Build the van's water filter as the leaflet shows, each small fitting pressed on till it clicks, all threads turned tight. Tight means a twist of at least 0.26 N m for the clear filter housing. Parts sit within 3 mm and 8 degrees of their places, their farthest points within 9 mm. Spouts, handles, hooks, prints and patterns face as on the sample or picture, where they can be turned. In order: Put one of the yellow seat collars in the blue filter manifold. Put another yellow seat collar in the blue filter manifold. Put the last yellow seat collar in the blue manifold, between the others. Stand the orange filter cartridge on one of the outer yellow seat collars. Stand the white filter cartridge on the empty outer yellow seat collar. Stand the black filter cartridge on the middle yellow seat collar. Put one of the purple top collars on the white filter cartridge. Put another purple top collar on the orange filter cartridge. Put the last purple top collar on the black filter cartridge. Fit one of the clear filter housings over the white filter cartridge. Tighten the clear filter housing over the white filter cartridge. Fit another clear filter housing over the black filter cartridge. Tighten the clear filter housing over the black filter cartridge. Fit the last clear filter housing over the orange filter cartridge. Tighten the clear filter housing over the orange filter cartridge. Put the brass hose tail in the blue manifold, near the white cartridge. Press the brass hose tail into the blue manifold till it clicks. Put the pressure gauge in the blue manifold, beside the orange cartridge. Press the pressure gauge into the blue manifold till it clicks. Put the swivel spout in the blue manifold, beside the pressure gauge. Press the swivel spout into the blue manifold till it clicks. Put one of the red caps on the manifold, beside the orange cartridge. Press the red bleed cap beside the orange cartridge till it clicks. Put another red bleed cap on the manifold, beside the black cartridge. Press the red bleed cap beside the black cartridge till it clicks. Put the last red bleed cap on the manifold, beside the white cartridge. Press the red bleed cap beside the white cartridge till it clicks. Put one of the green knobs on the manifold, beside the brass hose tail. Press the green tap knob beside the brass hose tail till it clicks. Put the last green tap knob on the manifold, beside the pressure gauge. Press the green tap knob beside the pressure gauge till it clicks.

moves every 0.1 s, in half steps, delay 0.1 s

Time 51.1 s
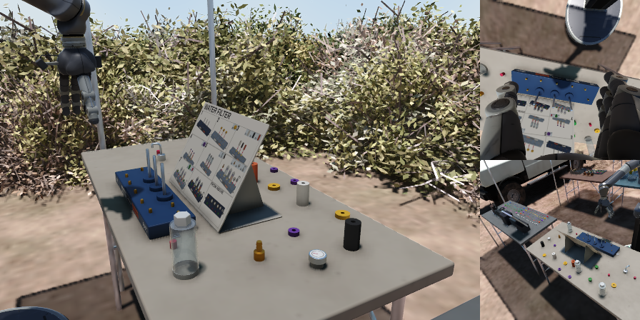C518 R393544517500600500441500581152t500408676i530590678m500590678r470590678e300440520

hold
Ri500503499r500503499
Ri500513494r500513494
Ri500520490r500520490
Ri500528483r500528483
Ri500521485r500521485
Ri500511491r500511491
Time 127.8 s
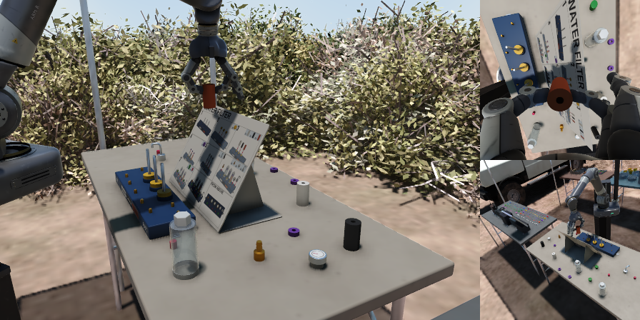C518 R475539547496599515597500526030t500472657i530594676m500525659r470595676e399445482

R435544445498492501500
R437552449498492501500
R439560450499492503500
R441562449499494503500
R442562451498494501500
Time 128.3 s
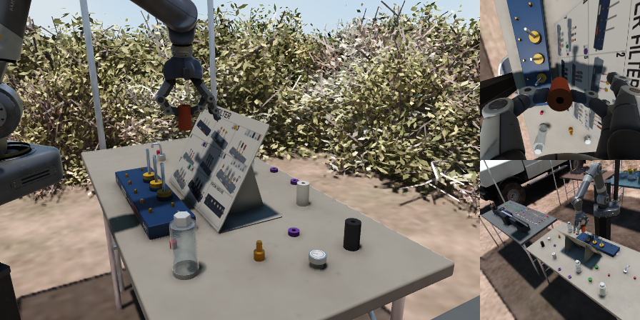C518 R458554532495599514594500533030t500472657i530594676m500525659r470595676e388439475

R443562453498494501500
R448556459500494500500
R457548463500494500500
R471534472498496501500
R481520485
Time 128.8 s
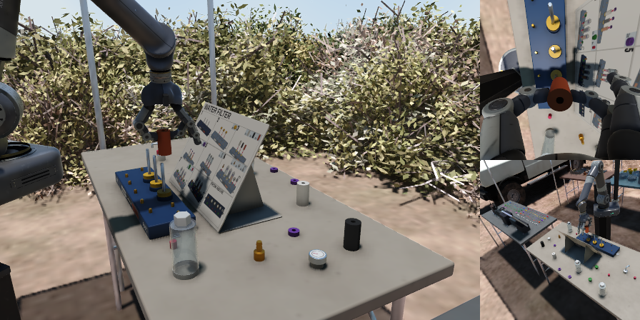C518 R445568522494599514593500538030t500472657i530594676m500525659r470595676e383438472

R490510494
hold
hold
hold
R502508499
R502516499499498498500
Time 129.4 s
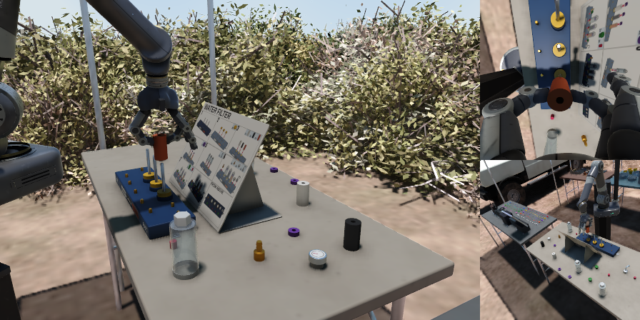C518 R444570521494599513593501538030t500472657i530594676m500525659r470595676e384438473

R502518499
R500516500
R500516500
R500520500
R500528500
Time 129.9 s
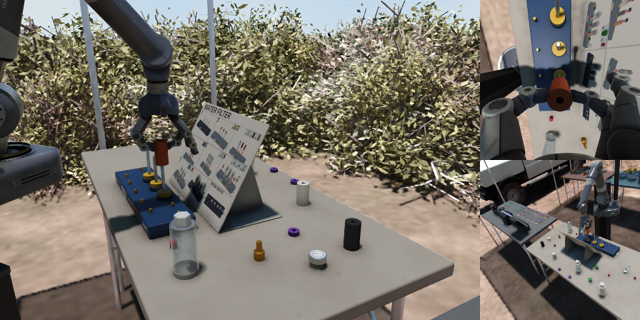C518 R444575521494599513592500539030t500472657i530594676m500525659r470595676e387439474

R500536500
R500546500
R500550500
R500546500
R499540498
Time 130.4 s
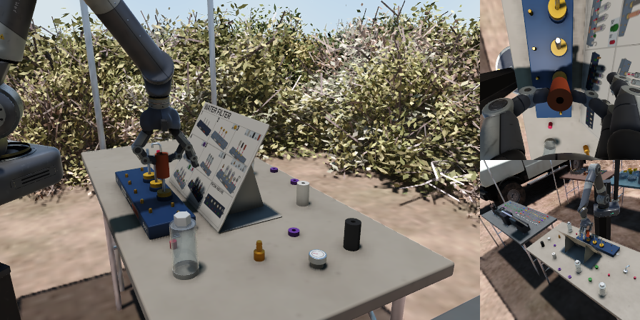C518 R444587521494599512592501539030t500472657i530594676m500525659r470595676e396443478

R499534498
R500528500
R500520500
R500514500
R500508500
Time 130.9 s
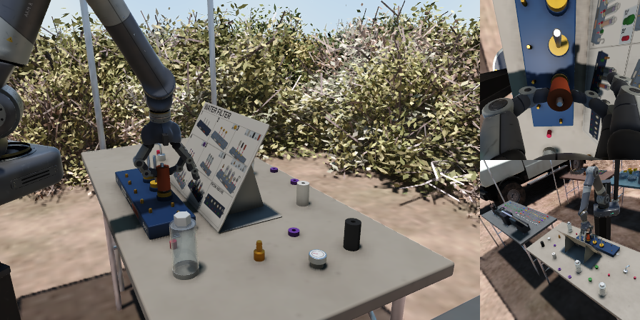C518 R444595521494599513592500539030t500472657i530594676m500525659r470595676e402445481

hold
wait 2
R500500500t500506498m500489496
R500502500t500499500m500499500
Rt500498500m500501500
Rt500498500m500502500
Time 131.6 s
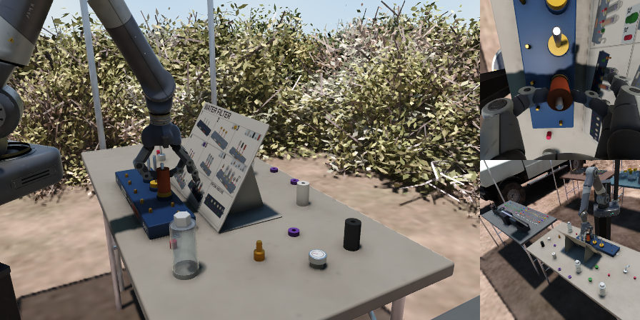C518 R444596521495599513592500539034t500470658i530594676m500527660r470595676e402445481

Rt500497500m500503500
Rt500494501i500509496m500506500r500509496
Rt500494500i500519490m500506500r500517491
Rt500497500i500520489m500504500r500517490
Rt500497500i500516489m500503500r500516489
R500488500i500511491r500514489
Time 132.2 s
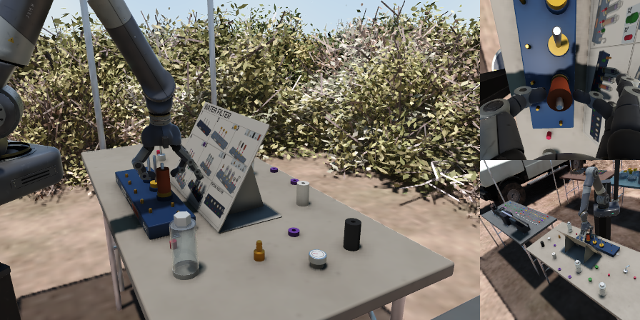C518 R444596521494599513592500539046t500464658i530614666m500533660r470611667e402446481

R500474500t500499501i500505496r500511492
R500450500i500510491
R500426500i500509492r500503498
R500412500i500505496r500501499
R500410500i500505496
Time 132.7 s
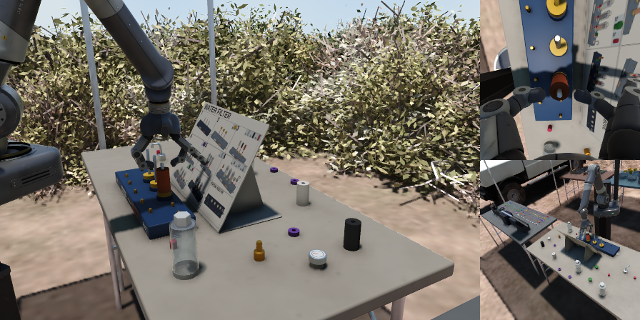C518 R444583521495599513592500538048t500463658i530622660m500535660r470625657e390440476

R500428500i500502498
R500452500498500501500r500503497
R501476502i500501499
Ri500503497
R500500500
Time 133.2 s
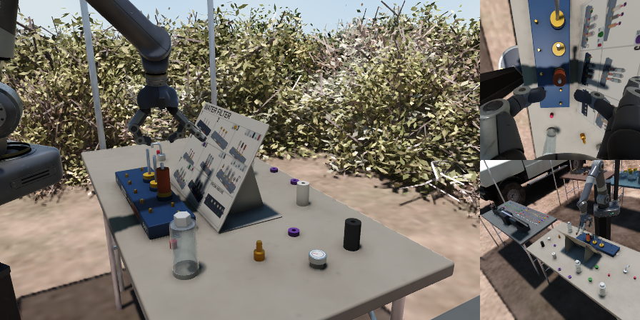C518 R444568521495599512592500538048t500463659i530622659m500535660r470622659e382438472

hold
hold
B501500496
B502500488
B504500476
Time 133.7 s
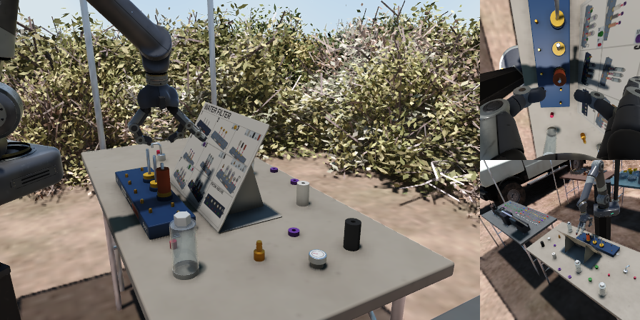C518 R445569520495599512593500537048t500463659i530622659m500535660r470622659e383438472

R502500499 B506500465
B508500456
R502500499 B510500447
B512499439
B513499432
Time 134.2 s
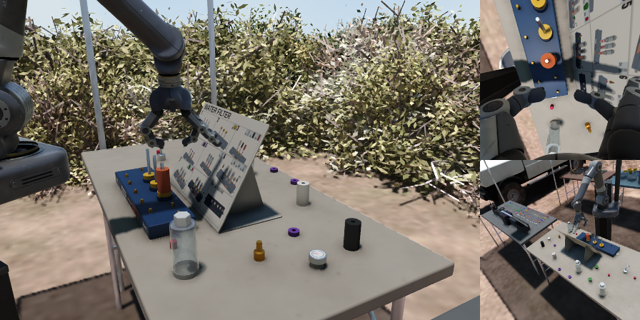C518 R459568506497599513598500520048t500463659i530622659m500535660r470622659e389438471

R502500499 B513499429
B514499426
R499500499500502500500 B514499423
R500500500 B514499423
B514499425
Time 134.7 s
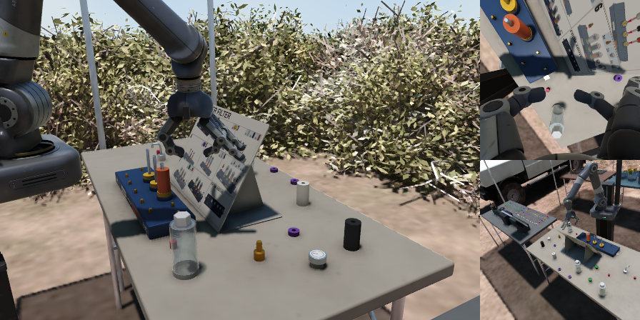C518 R476569481501599513599500490048t500463659i530622659m500535660r470622659e398438467

B514499428
B513499433
B511499440
B509499447
B508499456
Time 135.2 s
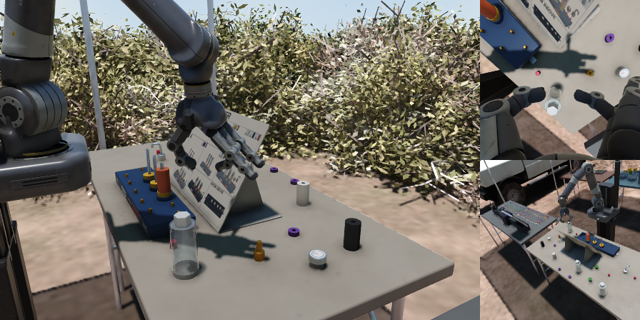C518 R484569455504599513594500466048t500463659i530622659m500535660r470622659e405438461

R499500502 B507500466
R501500503 B505500476
R499500502500498500500 B502500486
R499500502
hold
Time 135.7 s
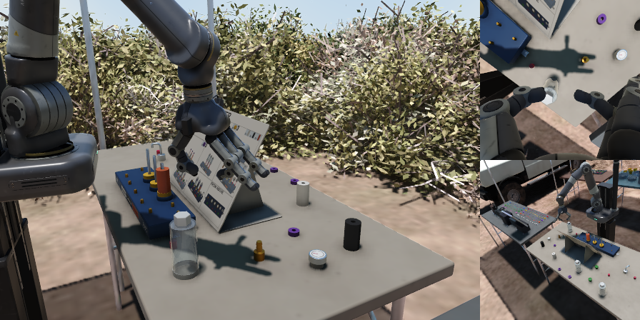C518 R485569447505599513591501459048t500463659i530622659m500535660r470622659e408438459

hold
hold
hold
R510494501500498500500
R523488501
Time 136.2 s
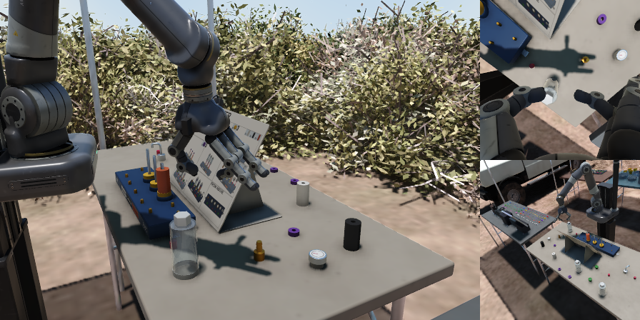C518 R486568448505599513591500460048t500463659i530622659m500535660r470622659e408438459

R542488500500494500500
R560490503498490501500
R576496504498488501500
R585506509498488499500
R590518513498486499500
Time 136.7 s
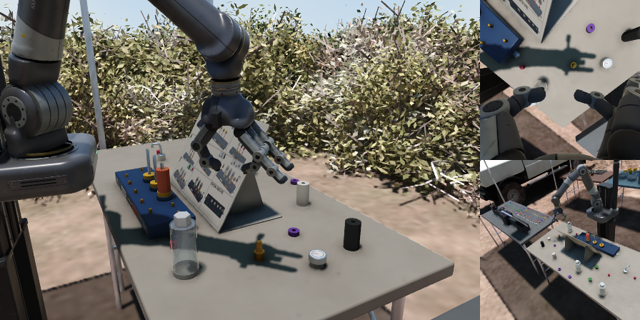C518 R503567449503599512595501468048t500463659i530622659m500535660r470622659e421442456

R589524516498486499500
R587526522496486499500
R584526527496484499500
R580528532496482499500
R578528538496482499500
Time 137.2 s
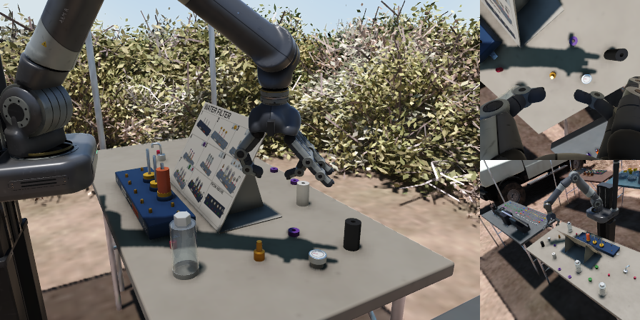C518 R527574455500600509599501483048t500463659i530622659m500535660r470622659e442454455

R574526545499484498500
R568526552499484498500
R560526558496482499500
R556528565497482497500
R548528571497482497500
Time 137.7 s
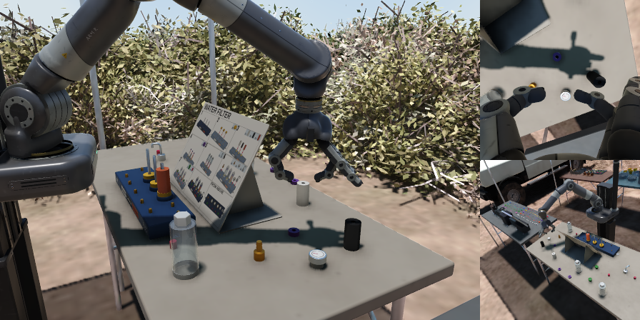C518 R545581470499600507600501500048t500463659i530622659m500535660r470622659e458467461

R540526575497482497500
R533526579496482499500
R526526581496484499500
R518526585499484498500
R511526587499484498500
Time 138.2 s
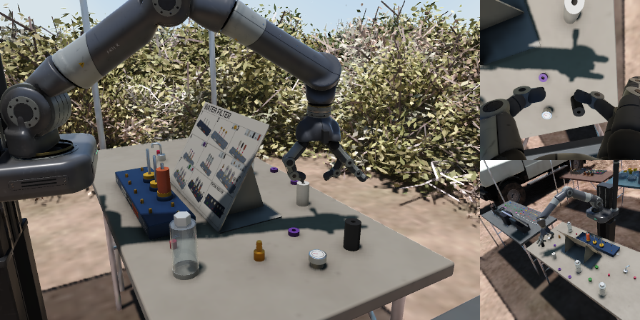C518 R554589492499600503599501516048t500463659i530622659m500535660r470622659e467478472

R507526588499484498500
R502528590499484498500
R498528591496486499500
R494530588496488499500
R493530579499488498500
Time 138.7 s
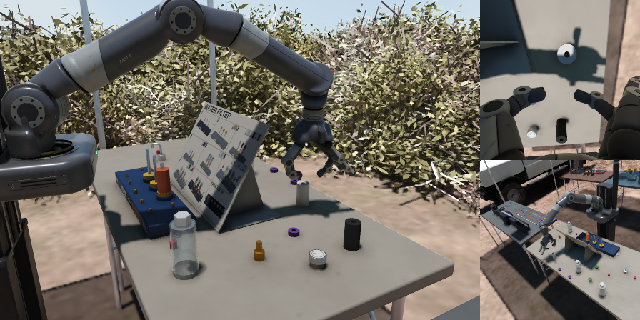C518 R554597517499600500595501530048t500463659i530622659m500535660r470622659e470487486

R491528564501490498500
R492520546501494498500e504516516
R496512528500496500500
R496506513
R499502504
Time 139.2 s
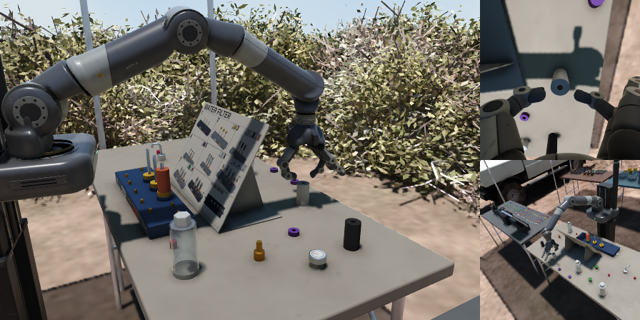C518 R552602529499600500594501535048t500463659i530622659m500535660r470622659e471491491

hold
hold
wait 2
R501510498
R501520496
R501528496
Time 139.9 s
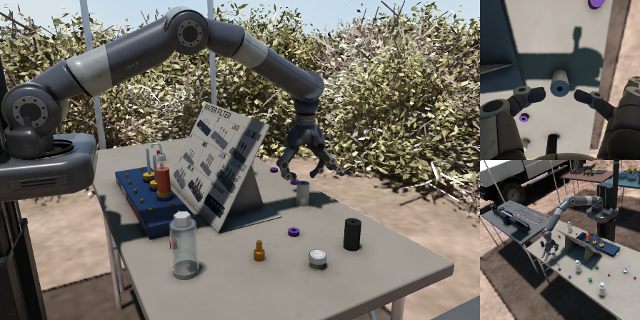C518 R552603528500600500594500535048t500463659i530622659m500535660r470622659e472492491

R501530498
R500530500
R500524500
R498520499
R498516499
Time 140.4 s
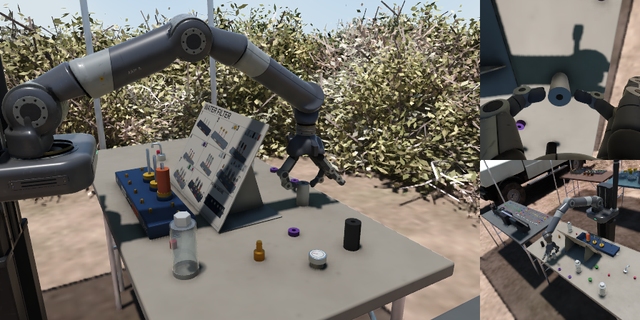C518 R553611528499600500594500535048t500463659i530622659m500535660r470622659e473496491

hold
hold
hold
hold
Rt500504499i500502498m500496500r500502498
R500500500t500512499m500488500
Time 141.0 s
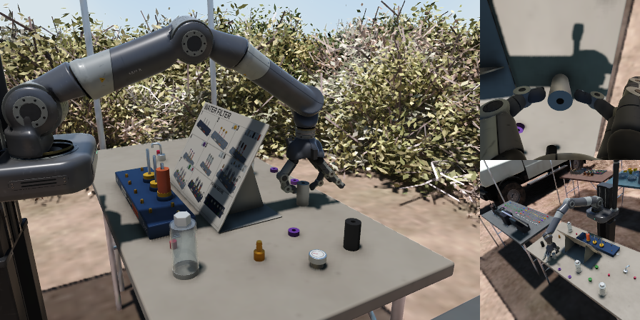C518 R552612528500600500594500535048t500463659i530622659m500535660r470622659e473497491

hold
Rt500506500m500495500
Rt500501499m500495498
Rt500508495i500500499m500483491r500500499
Rt500515492i500496503m500473485r500496503
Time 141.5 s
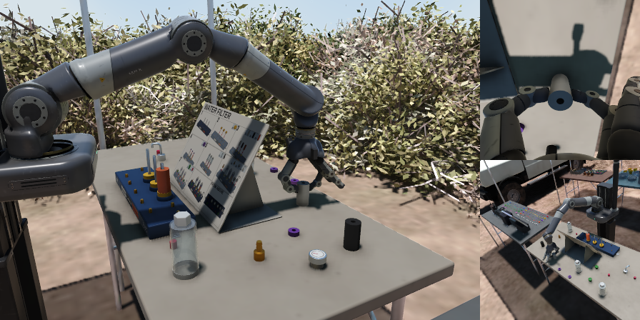C518 R552612528500600500594500535032t500471658i530621660m500527661r470621660e473497491

Rt500517491i500493505m500472483r500493505
R500498500t500517492i500494504m500472485r500494504
R498488501t500516493i500497502m500473486r500497502
R496472501501498498500i500499500m500474486r500499500
R489450503t500515493m500475487
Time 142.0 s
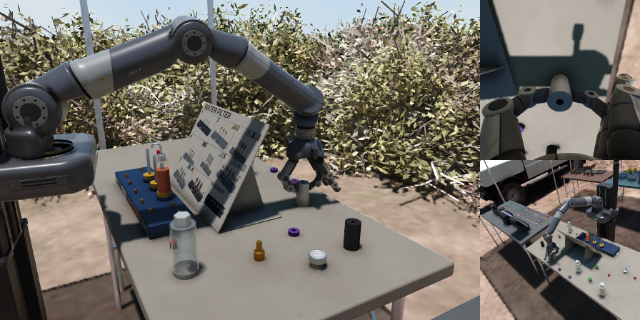C518 R552611528500600500593500536030t500472657i530607671m500525659r470607671e472494491

R482432503500496500500t500514494m500476488
R477414506499494502500t500513494i500504497r500504497
R473404506499494502500m500477489
R469400507499494502500m500478489
R468400509499494502500t500512495
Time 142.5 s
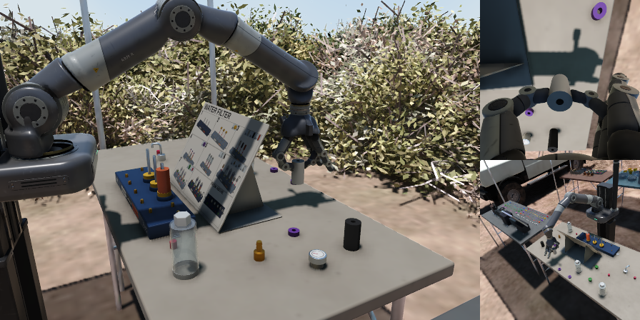C518 R546589530500600500592500540030t500472657i530602674m500525660r470602674e464478489

R468400509500492500500m500478490
R469402507500492500500
R466402509499492502500m500479490
R462404509499492502500
R455410511499490502500
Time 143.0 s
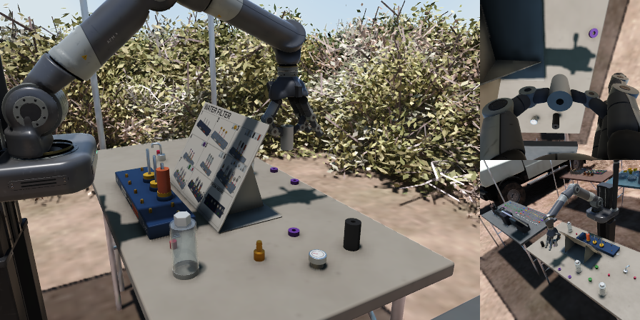C518 R537562532501600501589499547030t500472657i530602674m500525660r470602674e451463487

R448416512499490502500
R442424514498488501500
R437432516498486501500
R430440518499484502500
R426448517499484502500
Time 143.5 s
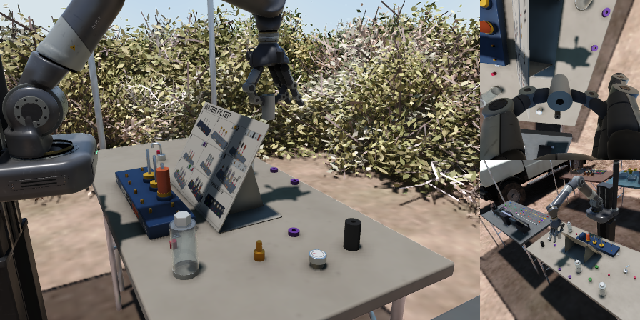C518 R521540536501600500582499557030t500472657i530602674m500525660r470602674e436451485

R421460518499484502500
R418474521499482502500
R416490521499482502500
R415502520499480502500
R415512520499480502500
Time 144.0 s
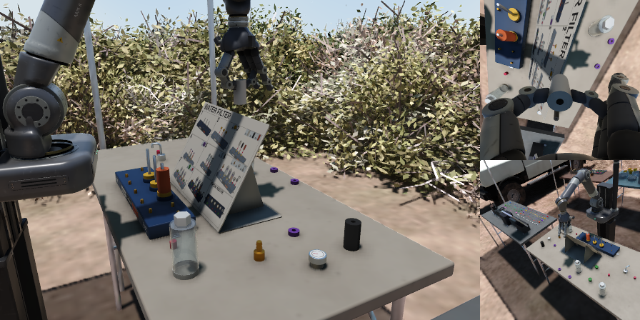C518 R499533541501600500572500570030t500472657i530602674m500525660r470602674e420443482

R414518522499482502500
R414522522499482502500
R415524520499482502500
R417526519500482500500
R418530521500482500500
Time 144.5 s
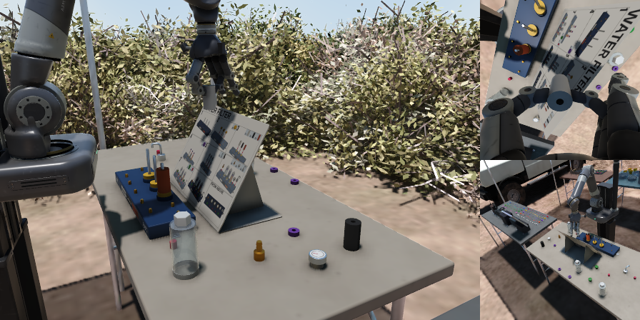C518 R475539547500600500558500582030t500472657i530602674m500525660r470602674e408439480

R419536519499482502500
R421542518501482502500
R423546519502484501500
R423548519500484500500
R423550519499482502500
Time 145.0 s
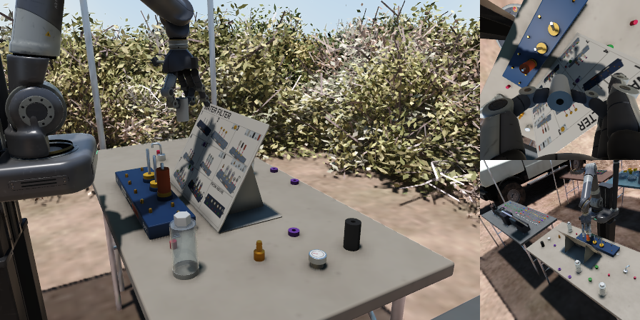C518 R453550552500600500543500590030t500472657i530602674m500525660r470602674e402437480

R423550519499482502500
R423550519500484500500
R425548519502484501500
R432544517502486501500
R444538512500488500500
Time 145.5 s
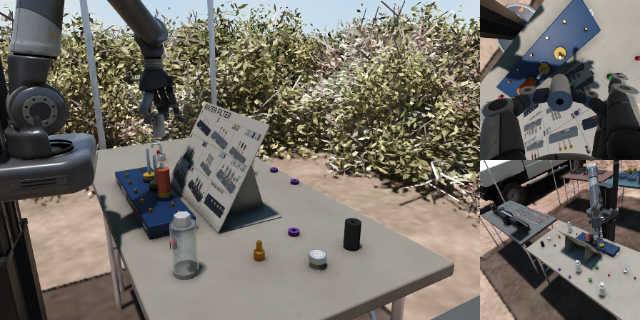C518 R432564558500600499528501596030t500472657i530602674m500525660r470602674e402438484

R460526509500490500500
R475516505
R489508503501498502500
hold
hold
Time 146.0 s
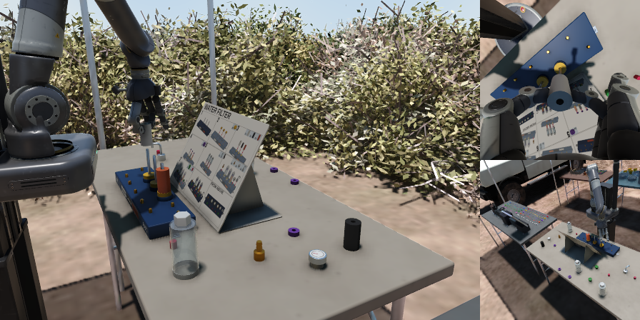C518 R424570560499600499522501597030t500472657i530602674m500525660r470602674e403439486

hold
R499508498501500498500
R499516498501500496500
R498518499
R500516500
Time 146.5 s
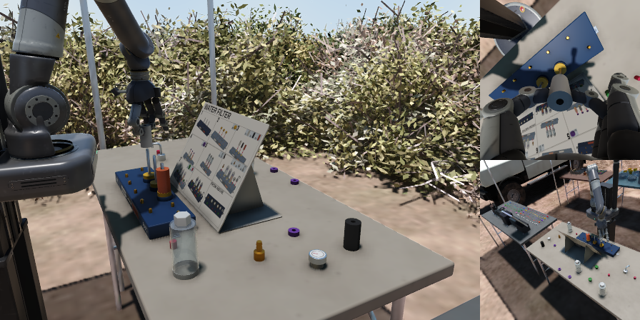C518 R423572559501600500522500597030t500472657i530602674m500525660r470602674e404439487

R500516500
R500520500
R500530500
R500538500
R500546500e534514527
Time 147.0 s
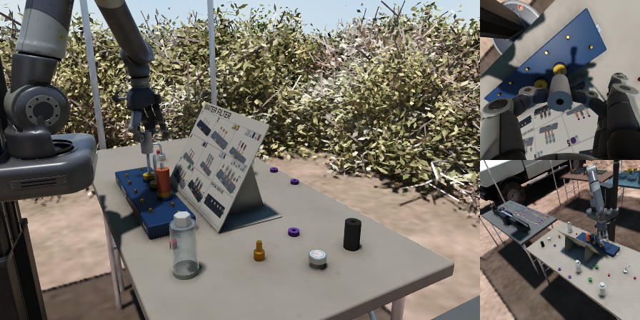C518 R423579560501600500522500597030t500472657i530602674m500525660r470602674e408441491

R501550498e535518529
R501546498
R500540500
R500534500
R500530500
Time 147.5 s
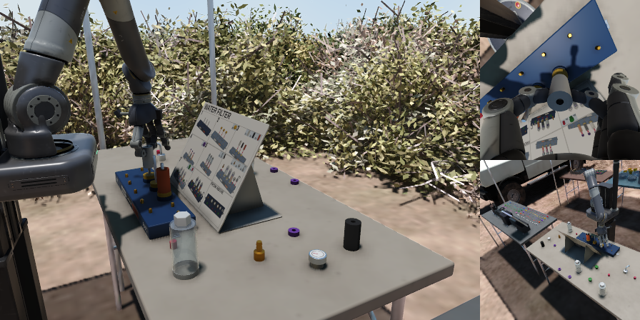C518 R424591560501600500522500597030t500472657i530602674m500525660r470602674e416445499

R501522498
R499514498
R498506499t500511496i500506496m500480490r500506496
R500502500
hold
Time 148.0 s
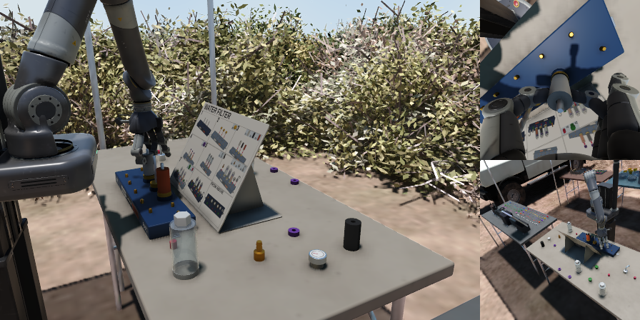C518 R423596560501600500522500597030t500472657i530602674m500525660r470602674e417447501

hold
R500500500498500499500t500508497i500504497m500484493r500504497
Rt500503499i500501499m500494498r500501499
Rt500499500i500501500m500501500r500501500
R501500498t500498500i500502499m500502500r500502499
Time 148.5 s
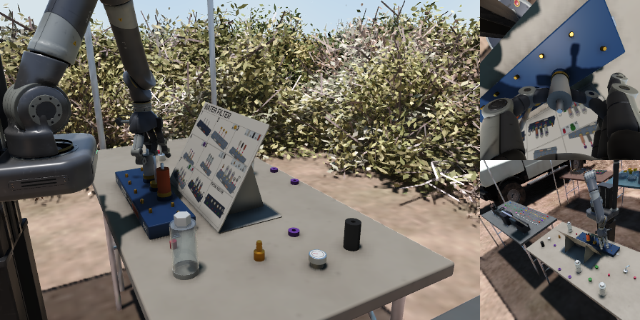C518 R424596560501600499522501597032t500471658i530600675m500526660r470600675e417447502

Rt500497500m500503500
Rt500496500m500503499
Rt500494500i500510493m500506500r500510493
R500500500t500496500i500516489r500516489
Ri500513491m500503500r500513491
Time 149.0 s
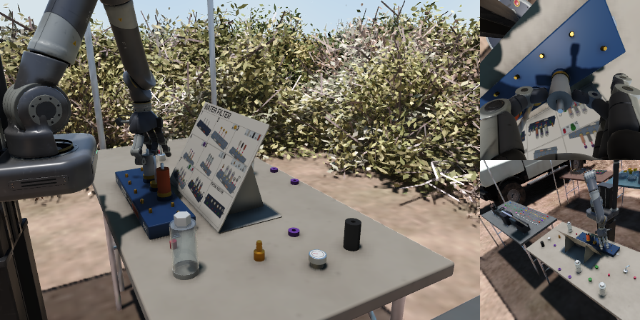C518 R424596559501600499522501597044t500465657i530608670m500533660r470608670e417447502

hold
R500494500t500498501i500510491m500501501r500510491
R500482500i500509492r500509492
R501464498i500508493r500508493
R503444497i500508493m500501500r500508493
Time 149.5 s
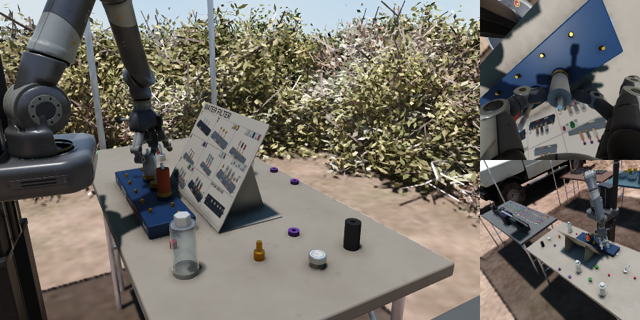C518 R424592559501600499522501597047t500464658i530620661m500534661r470620661e415445499

R511428493500502500500i500505496r500505496
R524422484500506500500
R539426474500510500500
R555436464499514502500
R565444459499516502500
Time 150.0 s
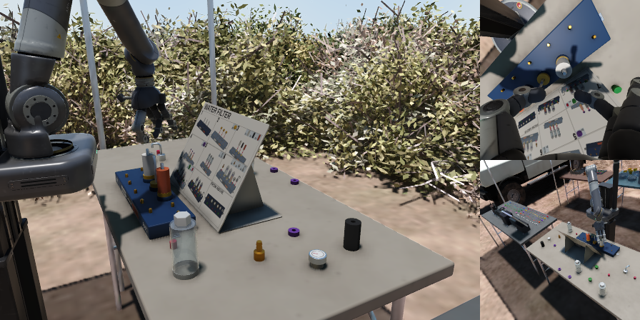C518 R432572554501600500529500596048t500463658i530625657m500535661r470625657e404438484

R570448456500516500500
R570452454498516499500
R568452454498516501500
R570452454498518499500
R570452454498518499500
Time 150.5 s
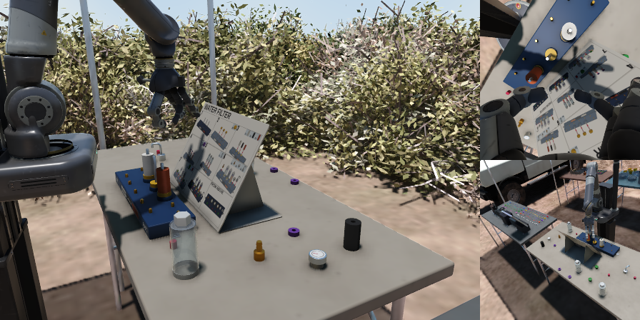C518 R451558541501600500544500590048t500463658i530625657m500535661r470625657e398436476

R570452454500516500500
R571454452500516500500
R571458452498518499500
R573466453498518499500
R575476452498518499500
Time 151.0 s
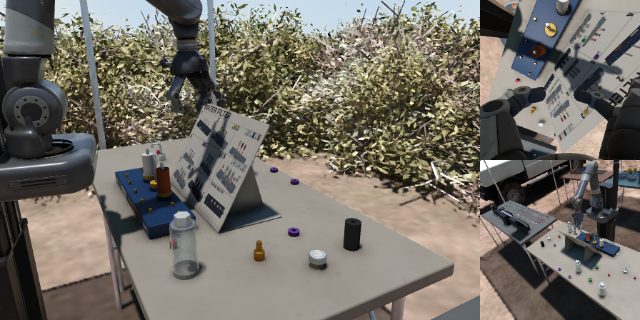C518 R471546528501600500558500581048t500463658i530625657m500535661r470625657e399436474

R578484450498518499500
R578492450500518500500
R578498450500518500500
R578498448500518500500
R578498448501518498500
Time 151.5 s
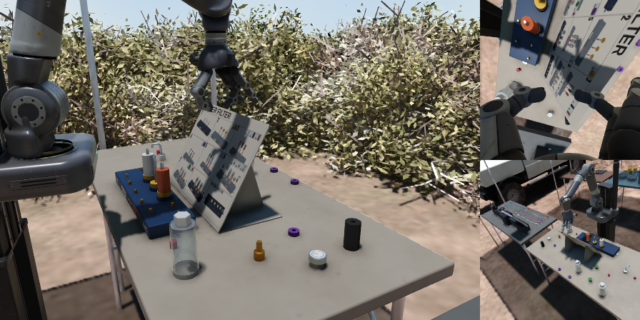C518 R493544514499600500572501570048t500463658i530625657m500535661r470625657e410438474

R578498448501518498500
R576500450498518499500
R576502450498518499500
R578506450501518498500
R573514451501518498500
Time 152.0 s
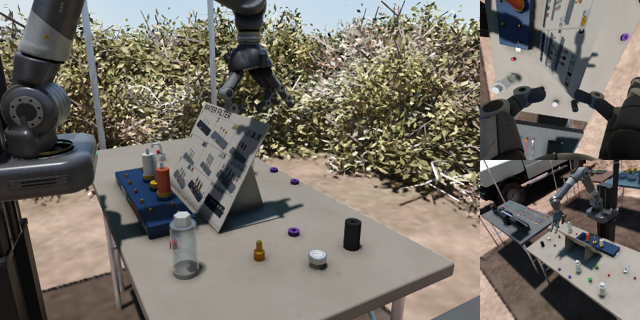C518 R514544500500600500583500556048t500463658i530625657m500535661r470625657e425443473

R571528452501518498500
R568544456501516498500
R565556459499516498500
R562564460501514498500
R560568462501514498500
